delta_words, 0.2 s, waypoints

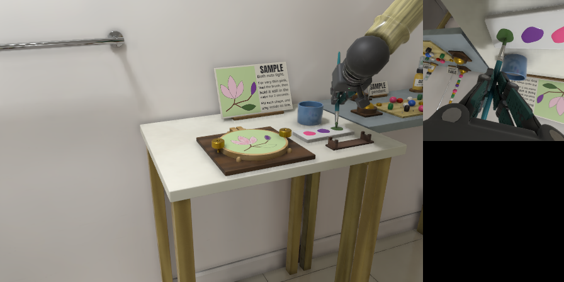R 356 241 935, 8 57 82, -100 0 10, 11. Base. Camera 351, -1 37 93, 100 3 0

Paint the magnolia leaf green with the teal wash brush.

R right 1 down 1 tipaway 0 close 11 B500500500
